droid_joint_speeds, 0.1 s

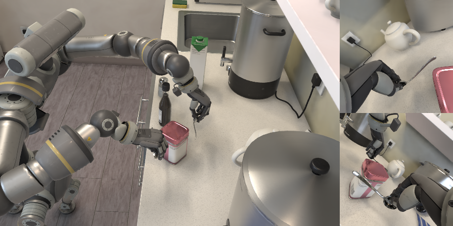R joints 124 85 -65 124 67 -59 41, 689 -323 113, 32 6 -94, 94 8 33, 0, tips 14 31 103, 18 39 105, 4 39 103, -11 38 102, -24 40 92. L joints 143 -8 -87 49 77 -77 55, 818 -155 97, -12 -8 -99, -99 9 11, 0, tips 13 -33 104, 18 -43 105, 3 -43 105, -10 -37 102, -23 -39 92. Torso joints 83. Camera 680 -1001 824, 4 77 -64, 100 -2 4

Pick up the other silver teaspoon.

[-0.03, -0.05, -0.01, 0.01, -0.08, 0.00, 0.06, 1.00, 0.000, 0.000, 0.000, 0.000, 0.000, 0.000, 0.000, 0.000, 0.000, 0.000, 0.000, 0.000, 0.000, 0.000, 0.000, 0.00, 0.00, 0.00, 0.00, 0.00, 0.00, 0.00, 1.00, 0.000, 0.000, 0.000, 0.000, 0.000, 0.000, 0.000, 0.000, 0.000, 0.000, 0.000, 0.000, 0.000, 0.000, 0.000, 0.000]
